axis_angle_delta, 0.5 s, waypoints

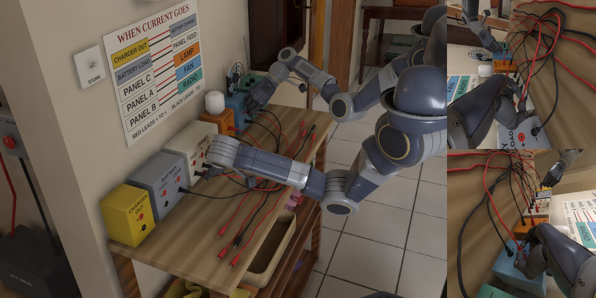R 648 -302 70, 61 5 -79, -7 100 0, 2, tips 20 35 107, 19 57 109, 6 46 62, -10 43 55, -22 42 51. L 595 91 71, 63 0 -78, 0 100 0, 1, tips 18 -35 107, 19 -58 108, 6 -46 61, -10 -42 55, -22 -42 51. Base. Camera 61 919 757, 43 -74 -52, -88 -46 -7

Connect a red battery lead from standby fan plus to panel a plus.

right position: 0.1 0.0 0.0; rotation: -0.42 -0.83 0.36 0.1; gripper: 0.0; thumb: 0.1 2.2 -1.4; index: 0.4 -2.0 -1.4; middle: 0.0 0.0 0.0; ring: 0.0 0.0 0.0; little: 0.1 0.0 0.0
left position: 1.0 -5.8 2.1; rotation: 0.20 0.90 -0.38 0.1; gripper: 0.0; thumb: 0.2 -1.0 -0.5; index: 0.1 0.9 -0.4; middle: 0.0 0.0 0.1; ring: 0.0 0.0 0.0; little: 0.1 0.0 0.0
base: 0.0 0.0 0.0
